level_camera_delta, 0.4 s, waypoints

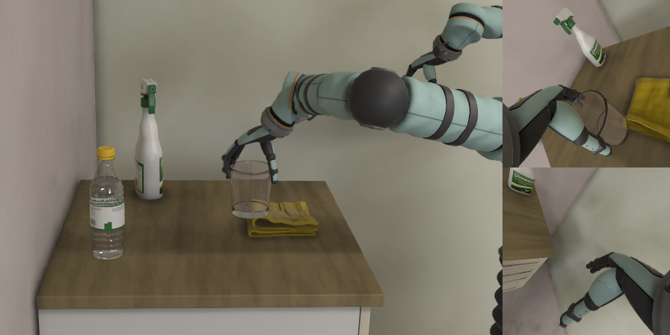R 395 381 1764, 0 100 0, -59 0 81, 81, tips 13 -10 103, 18 89 104, 3 90 105. L 17 489 1482, 0 100 0, 92 0 -40, 81, tips 13 8 104, 18 -93 102, 3 -84 105. Camera 627, 1 30 95, 100 -3 0

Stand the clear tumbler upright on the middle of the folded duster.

R500500500500500500500 L548502569500500500488t500477503i500522505m500504500
